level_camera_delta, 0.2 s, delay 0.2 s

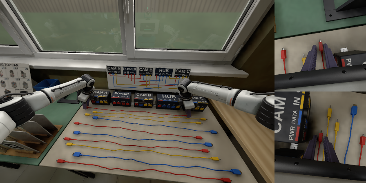R 357 535 386, 39 92 -4, -9 0 -100, 22. L -390 536 458, -39 92 4, 10 0 100, 23. Base. Camera 562, 0 65 76, 100 0 0

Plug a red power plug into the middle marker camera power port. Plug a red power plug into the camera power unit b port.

R503507500500500500500 L497506501500500500500 B500500500
